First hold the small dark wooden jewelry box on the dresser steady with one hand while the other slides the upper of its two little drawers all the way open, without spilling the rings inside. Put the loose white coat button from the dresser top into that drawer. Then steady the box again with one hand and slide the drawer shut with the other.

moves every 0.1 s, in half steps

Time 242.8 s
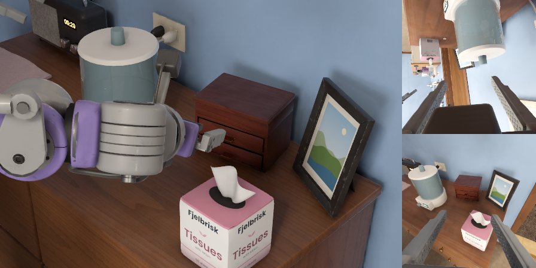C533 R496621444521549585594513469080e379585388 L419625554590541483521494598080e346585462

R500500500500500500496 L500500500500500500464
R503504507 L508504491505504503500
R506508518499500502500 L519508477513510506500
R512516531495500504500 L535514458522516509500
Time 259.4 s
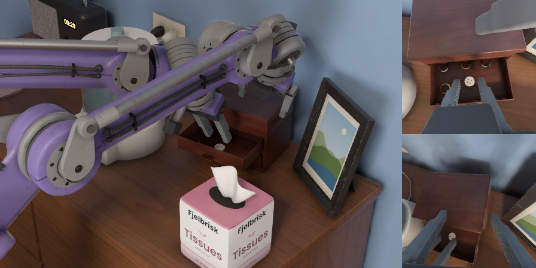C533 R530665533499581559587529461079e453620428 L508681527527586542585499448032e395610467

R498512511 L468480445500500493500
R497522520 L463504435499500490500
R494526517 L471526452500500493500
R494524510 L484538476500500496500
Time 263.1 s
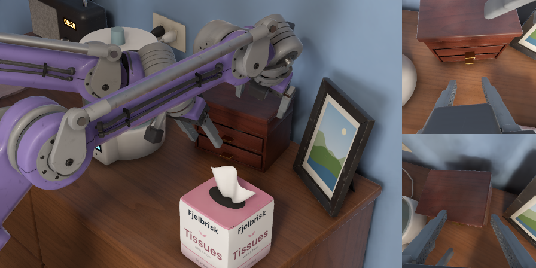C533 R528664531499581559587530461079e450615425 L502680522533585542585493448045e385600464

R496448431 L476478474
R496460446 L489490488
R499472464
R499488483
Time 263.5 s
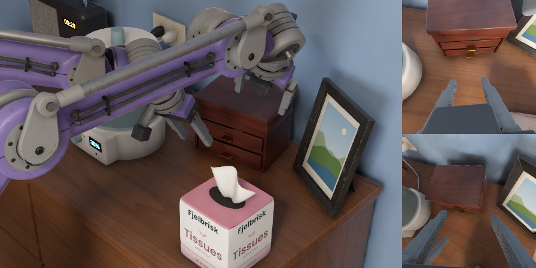C533 R527653517499581559587529461079e445606417 L498676517533585542585493448045e381597462

hold
R500500500
hold
hold
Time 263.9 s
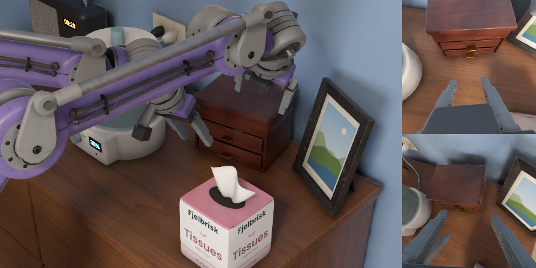C533 R527653516499581559587530461079e445605417 L498676518533585542585493448045e381597462

L500500500
hold
hold
hold
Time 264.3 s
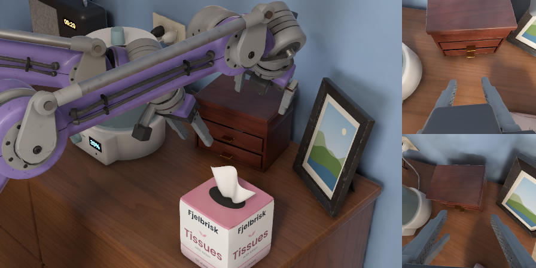C533 R527653516499581559587530461079e445605417 L498676518533585542585493448045e381597462

hold
hold
hold
hold
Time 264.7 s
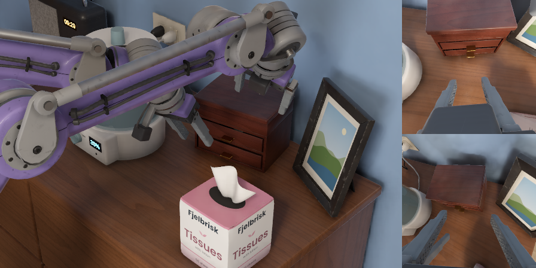C533 R527653516499581559587530461079e445605417 L498676518533585542585493448045e381597462

done
